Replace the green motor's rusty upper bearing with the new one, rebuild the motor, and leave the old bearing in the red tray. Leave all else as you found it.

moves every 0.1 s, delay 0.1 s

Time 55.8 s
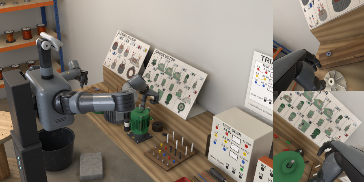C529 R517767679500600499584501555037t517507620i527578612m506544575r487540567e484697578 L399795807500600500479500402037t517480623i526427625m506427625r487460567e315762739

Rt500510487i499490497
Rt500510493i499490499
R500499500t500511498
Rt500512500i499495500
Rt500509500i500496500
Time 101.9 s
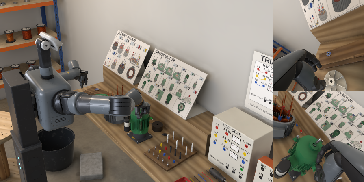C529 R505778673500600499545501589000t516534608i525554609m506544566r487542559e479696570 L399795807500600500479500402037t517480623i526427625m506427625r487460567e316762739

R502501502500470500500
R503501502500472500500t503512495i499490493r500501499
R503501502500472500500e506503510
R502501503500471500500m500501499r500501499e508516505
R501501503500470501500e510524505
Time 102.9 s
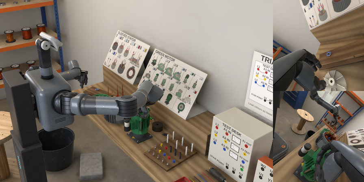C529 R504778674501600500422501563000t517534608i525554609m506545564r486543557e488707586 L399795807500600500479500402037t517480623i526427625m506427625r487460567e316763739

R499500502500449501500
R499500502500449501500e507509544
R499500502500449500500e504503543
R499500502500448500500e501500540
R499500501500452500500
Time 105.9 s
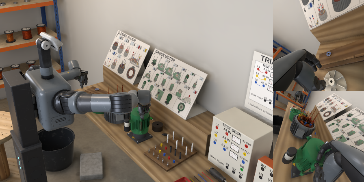C529 R505778674500600499518501598005t517531608i525561609m506544575r487540566e480696571 L399795807500600500479500402037t517480623i526427625m506427625r487460567e316763739

R500500499501533500500
R500500499501537499500
R500500500500543499500t501501499
R501500500500548499500
R501500500500550499500t501501499
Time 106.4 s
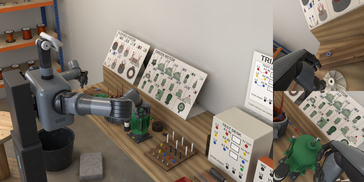C529 R505778673500600500573501568005t517531608i525561609m506544575r487540566e480701570 L399795807500600500479500402037t517480623i526427625m506427625r487460567e316763739

R500500499500551500500e517507535
R499500498499551500500
R500500498499551499500
R499500499499551500500t501501500e512506547
R498500499498550500500 L501500500
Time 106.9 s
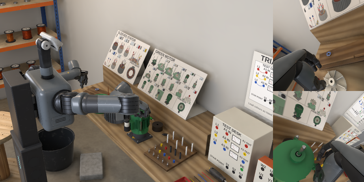C529 R505779672500600501596501473004t517532607i525561609m506544575r487540566e490706591 L399795807500600500479500402037t517480623i526427625m506427625r487460567e315763739

R498499499498550500500e506505543
R498500499498541501500e503500532
R498500500499524501500t499500501e500493522
R499499500499513500500
R499499499499509500500t499500500e499493509
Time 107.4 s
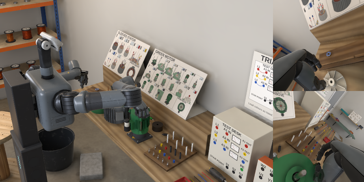C529 R504778672500600500563500423004t517532608i525561609m506544575r487540566e491705606 L399795807500600500479500402037t517480623i526427625m506427625r487460567e316763739

R500500499500508500500
R500500500500507500500e499494506
R500500500500508500500
R499500500500508500500e499494507
R499500500500508501500e498491508
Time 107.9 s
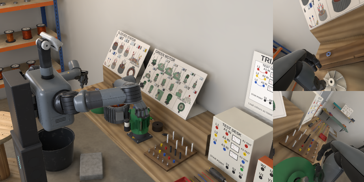C529 R504778672500600500551500414004t517532607i525561609m506544575r487540566e490703609 L399795807500600500479500402037t517480623i526427625m506427625r487460567e316762739

R500499500500508500500
R496502503499507501500e495483515
R494504504499506502500e482451533
R500500499499513500500e466429547
R503496496499526499500e451434560 L498501501
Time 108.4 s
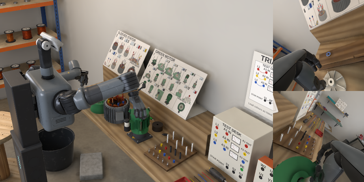C529 R503780673499600499536500407004t517532607i525562609m506544575r487540566e483684623 L400795807500600500479500402037t517480623i526427625m506427625r487460567e316763739

R503495498500535498500e449457562
R502496500500527498500e465481543
R501499500500512500500e486496517 L501499499
R501501497 L502499498
hold
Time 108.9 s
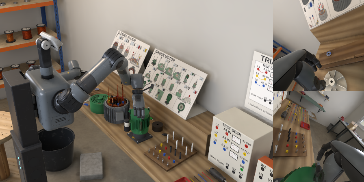C529 R504778672500600500501500400004t517532607i525561609m506544575r487540566e468672640 L399795807500600500479500402037t517480623i526427625m506427625r487460567e316763739

L500499500
hold
R499500500
R499500500
hold
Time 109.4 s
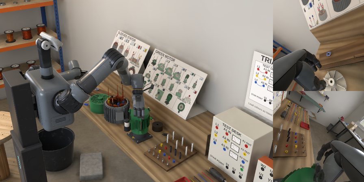C529 R504778672500600500501500400004t517532607i525561609m506544575r487540566e468672640 L399795807500600500479500402037t517480623i526427625m506427625r487460567e316763739

hold
hold
Rt501504500i500496500
R500501500500499500500t500505500i499495500
R500500500500498500500t500501500i499495500 L499500500
R500500499500498500500t500498500i499494500 L500500500
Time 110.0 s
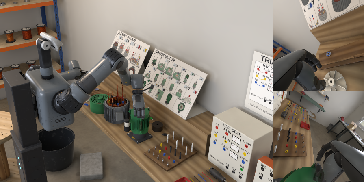C529 R503778673500600500502500400001t517534608i525558609m506544575r487540566e468672640 L399795807500600500479500402037t517480623i526427625m506427625r487460567e316763739

Ri499495500
R500500499500499500500t500499500i500499499
R500500500500498500500t501504499i500498498m500500499r500500499
R500501500500495500500t501505498m500500497r500500497
R501501500500478500500t501506498i500497498
